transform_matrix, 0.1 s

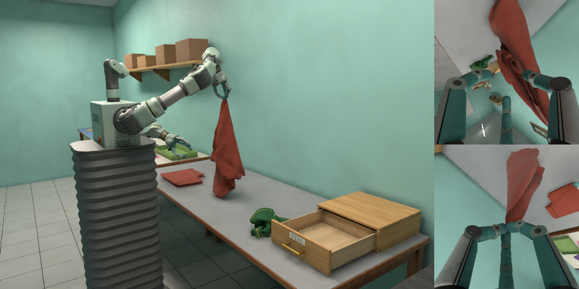R 616 -106 600, 41 7 -91, -25 97 -4, 0, tips 0 -7 142, 8 3 143, -6 2 142. L 443 55 291, 57 -67 -47, 77 64 0, 60, tips 0 39 146, 33 -19 147, -33 -19 146. Base. Camera -366 -1632 691, 51 84 -20, 85 -52 -3
right matrix: -0.874 -0.253 0.414 0.616 -0.245 0.967 0.072 -0.106 -0.419 -0.039 -0.907 0.600; gripper: 0.000; thumb: 0.000 -0.007 0.142; index: 0.008 0.003 0.143; middle: -0.006 0.002 0.142
left matrix: -0.306 0.765 0.566 0.443 0.361 0.644 -0.675 0.055 -0.881 -0.003 -0.473 0.291; gripper: 0.060; thumb: 0.000 0.039 0.146; index: 0.033 -0.019 0.147; middle: -0.033 -0.019 0.146
base: 0.000 0.000 0.000

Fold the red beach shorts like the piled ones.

right matrix: -0.874 -0.253 0.415 0.615 -0.245 0.967 0.072 -0.106 -0.419 -0.039 -0.907 0.601; gripper: 0.028; thumb: 0.000 0.015 0.127; index: -0.022 -0.013 0.115; middle: 0.022 -0.013 0.116
left matrix: -0.314 0.765 0.562 0.461 0.374 0.644 -0.667 0.043 -0.873 0.001 -0.488 0.280; gripper: 0.051; thumb: 0.000 0.036 0.146; index: 0.030 -0.017 0.146; middle: -0.029 -0.017 0.146
